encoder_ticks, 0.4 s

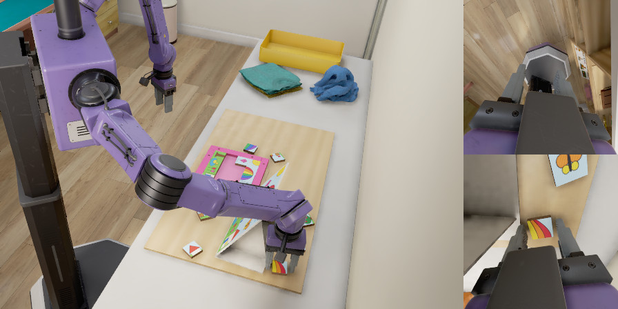R joints 100 82 53 84 -65 -75 -39, 433 -557 828, 0 0 -100, 87 -49 0, 52. L joints 141 7 8 133 -47 -16 70, 353 216 867, 0 0 -100, 26 -97 0, 51. Torso joints 776. Base. Camera -46 -1173 1781, 35 70 -62, 91 -40 7
3190,2986,2649,3009,1312,1196,1603,52,3652,2129,2138,3559,1517,1870,2849,51,776,0,0,2048

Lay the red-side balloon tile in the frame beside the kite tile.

3189,2984,2648,3007,1314,1197,1602,28,3652,2129,2138,3559,1517,1869,2849,51,776,0,0,2048
